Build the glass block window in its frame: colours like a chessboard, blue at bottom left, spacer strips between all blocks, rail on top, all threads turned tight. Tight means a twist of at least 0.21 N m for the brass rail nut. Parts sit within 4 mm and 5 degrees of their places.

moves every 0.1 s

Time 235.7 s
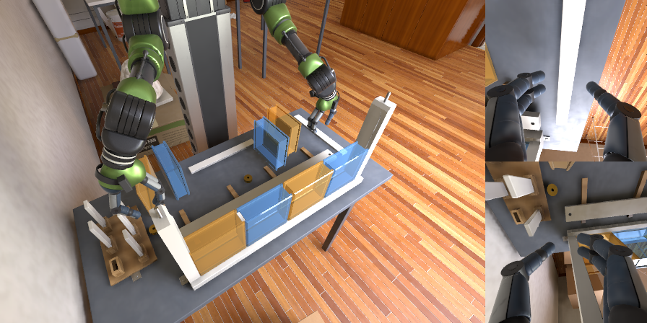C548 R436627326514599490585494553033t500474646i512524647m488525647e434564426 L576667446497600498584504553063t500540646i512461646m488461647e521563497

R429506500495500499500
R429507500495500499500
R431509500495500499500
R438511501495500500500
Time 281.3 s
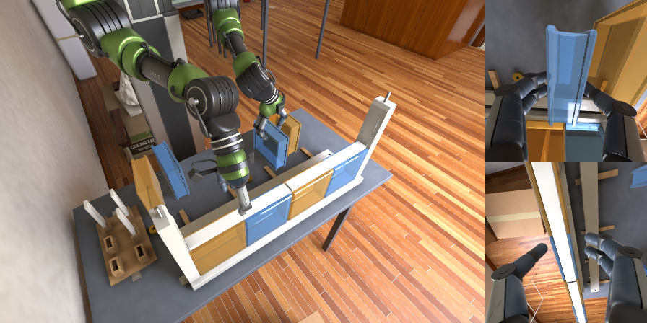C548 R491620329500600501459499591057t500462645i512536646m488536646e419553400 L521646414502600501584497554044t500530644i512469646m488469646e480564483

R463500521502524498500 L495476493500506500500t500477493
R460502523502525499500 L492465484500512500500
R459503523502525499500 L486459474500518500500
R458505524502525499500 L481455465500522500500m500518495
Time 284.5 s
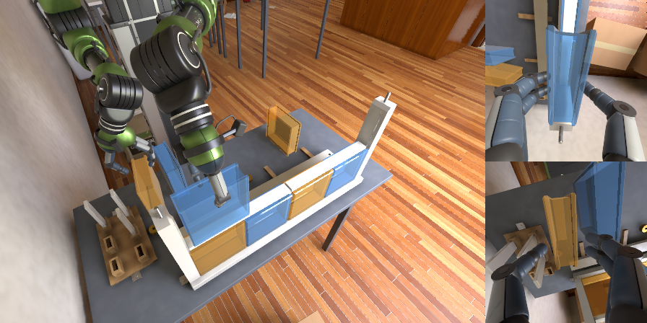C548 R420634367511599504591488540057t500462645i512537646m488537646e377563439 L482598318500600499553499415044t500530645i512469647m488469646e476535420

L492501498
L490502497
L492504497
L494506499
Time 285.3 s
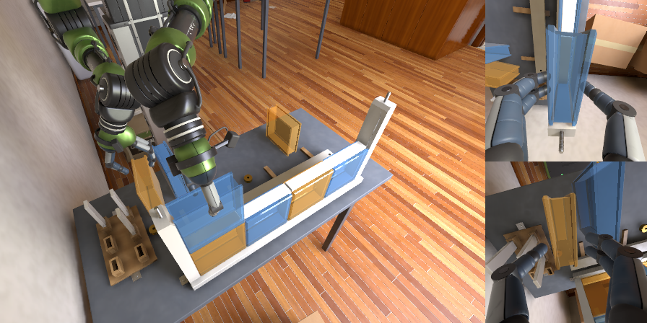C548 R420634367511599504591488540057t500462645i512537646m488537646e377563439 L479603316501600498553498415044t500530645i512469647m488469646e474532418

hold
hold
hold
R501514501 L499502502t500489498i500510498m500509498
R501528500500500501500 L499503502t500501500i500501500m500501500
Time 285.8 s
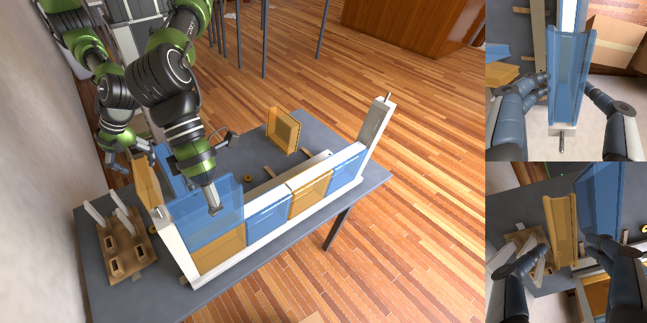C548 R420635367511599504591488540057t500462645i512537646m488537646e377563439 L479603316501600498553498415045t500531645i512469647m488469646e474532417

R500532500 L499502502t500501500i500498500m500498500
R500525500 L500499502t500502500i500497500m500497500
R500515501 L501490502t500503500i500496500m500496500
L502480503500500500500t500508500i500493500m500493500
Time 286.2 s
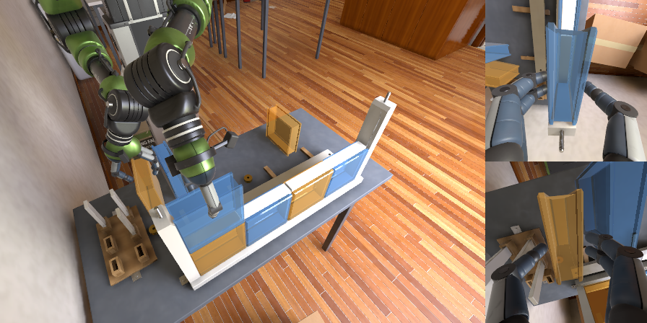C548 R420644367510599505591489540057t500462645i512537646m488537646e379563437 L479602316501600498552498415051t500534645i512466647m488466646e474532417

L502473503
L501473504
L501480503
R500499501
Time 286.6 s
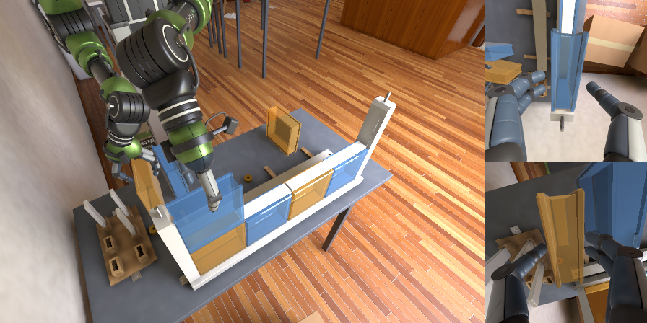C548 R420645367510599504591489540057t500462645i512537646m488537646e379563437 L479594316501600498552497415063t500540645i512460647m488461646e474534419

hold
hold
hold
hold
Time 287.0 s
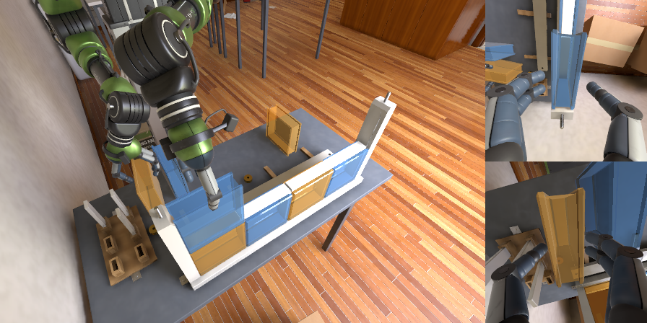C548 R420645367510599504591489540057t500462645i512537646m488537646e379563437 L480594316501600498552498415063t500541645i512460647m488460646e474534419

hold
hold
L500498503
R501499501
hold
L501499502
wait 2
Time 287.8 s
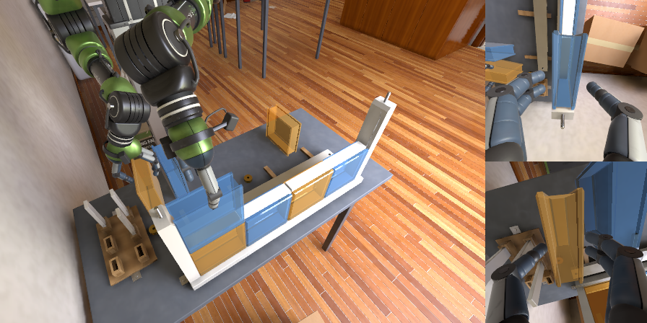C548 R420645367510599504591489540057t500462645i512537646m488537646e379563437 L480593316501600498552498415063t500541645i512460647m488460646e474534419

R500500502t500505500i500495500m500495500
R500501502500501499500
Rt500505500i500495500m500495500
Rt500501500i500495500m500495500
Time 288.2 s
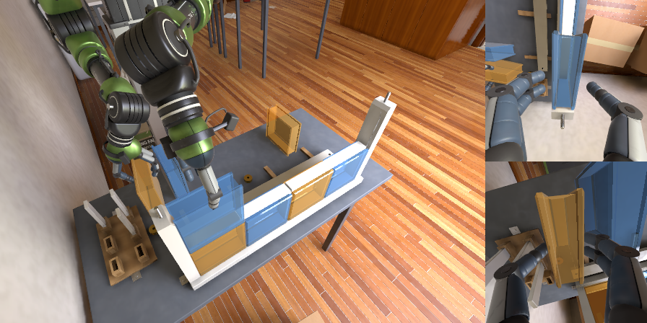C548 R420645367511599504591488539049t500466645i512532647m488532646e379563437 L480593316501600498552498415063t500541645i512460647m488460646e474534419

R500500501500500500500t500499500i500495500m500495500
Rt500511498i500493499m500493499
R500499501t500523494i500485496m500485496
Rt500531489i500478493m500478493
R500495501500499500500t500527491i500479494m500479494 L501496504500499500500t500509500i500492500m500492500
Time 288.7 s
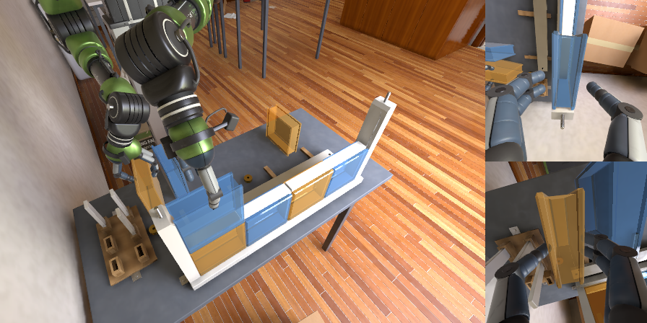C548 R420645367511599505591488539044t500469645i512530646m488530646e379563437 L480594316501600498552498415063t500541645i512460647m488460646e474534419

R501487500500498500500t500527491i500478494m500478494 L503492507499496501500i500491500m500491500
R504477495499494500500t500526492i500479494m500479494 L507488517499491501500
R509467488498488501500t500525492 L513486529499485502500m500496500
R515459480497482501500t500524492i500480494m500480494 L519490542499480503500
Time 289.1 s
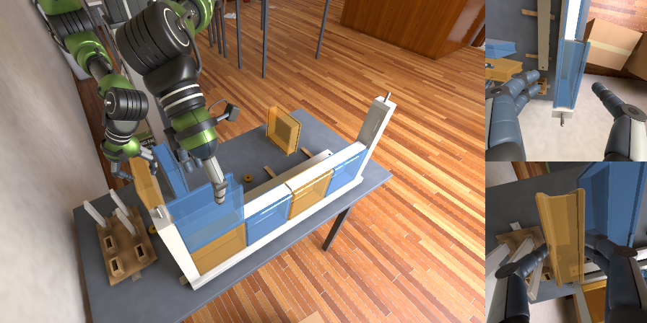C548 R421641365510599505589489545044t500469645i512530646m488530646e379563437 L481591320500600497559497419080t500549645i512452647m488452647e475538423

R522459474497478502500i500481495m500481495 L524496551499477503500
R528462470497476502500t500524493 L527504557499475503500
R533466468497475502500 L528512560500475504500
R537468469497475501500 L528519562500475504500
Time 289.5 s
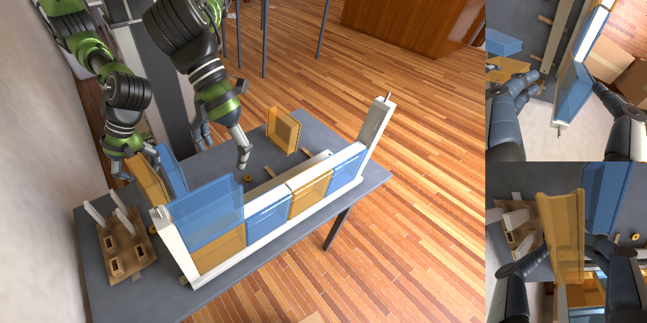C548 R429629356507600504574492566044t500469645i512530646m488530646e383564432 L489591337498600495579499438081t500549645i512452647m488451647e477549437

R540469473497475501500t500523493 L527523563500475504500
R544469478498475501500 L527525564500475504500
R548469483499474501500 L526526564501475504500
R552468488499474500500 L526527564501475504500
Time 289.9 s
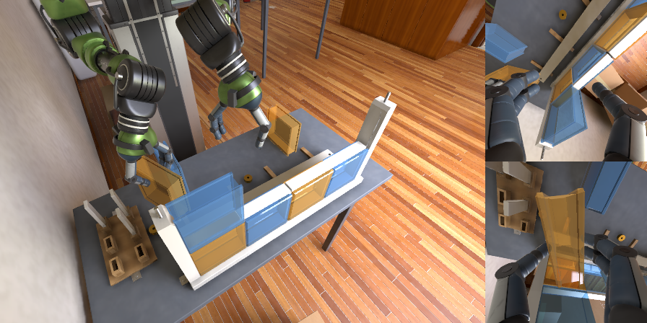C548 R443621348505600504553494585044t500469645i512530646m488530646e390564424 L497599357494600493593503463081t500549645i512452647m488451647e480557453

R555468494500474500500 L526528564501475504500
R558467500501475500500 L527528564501475504500
R561467505502475500500 L526527563501475504500
R562466508502475500500 L524525559501476504500
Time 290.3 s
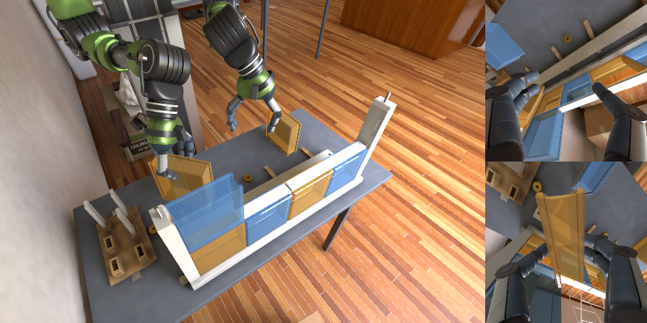C548 R461611347502600506526493596044t500469645i512530646m488530646e399562417 L505608378491599492599508490081t500549645i512452647m488451647e481562470

R562466509502475499500 L521523554501478503500
R562466509502475499500 L517518544501482502500
R563467509502474499500 L513513534501487501500
R564468507501474498500 L508507522501492501500
